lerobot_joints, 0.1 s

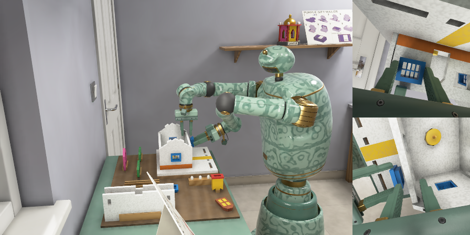R joints 103 18 -84 83 -130 119 114, 550 -65 952, 0 0 -100, 100 0 0, 31. L joints 113 -8 -121 111 72 -117 -7, 507 -56 908, 91 -3 -41, 1 100 -3, 46. Torso joints 239. Base. Camera 695 1471 1479, -6 -96 -28, -100 7 -3
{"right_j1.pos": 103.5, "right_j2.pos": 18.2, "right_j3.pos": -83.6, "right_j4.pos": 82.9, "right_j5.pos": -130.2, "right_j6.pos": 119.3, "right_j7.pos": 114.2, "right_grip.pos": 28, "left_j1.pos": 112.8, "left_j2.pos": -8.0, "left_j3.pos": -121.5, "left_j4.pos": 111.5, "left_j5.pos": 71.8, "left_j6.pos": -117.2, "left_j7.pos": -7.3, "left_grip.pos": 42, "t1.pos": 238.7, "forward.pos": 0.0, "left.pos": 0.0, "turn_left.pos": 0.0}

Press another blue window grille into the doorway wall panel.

{"right_j1.pos": 102.7, "right_j2.pos": 18.0, "right_j3.pos": -83.9, "right_j4.pos": 83.0, "right_j5.pos": -130.7, "right_j6.pos": 118.7, "right_j7.pos": 114.7, "right_grip.pos": 27, "left_j1.pos": 112.7, "left_j2.pos": -8.6, "left_j3.pos": -121.3, "left_j4.pos": 109.5, "left_j5.pos": 72.7, "left_j6.pos": -116.8, "left_j7.pos": -8.9, "left_grip.pos": 38, "t1.pos": 238.6, "forward.pos": 0.2, "left.pos": 0.0, "turn_left.pos": 0.0}
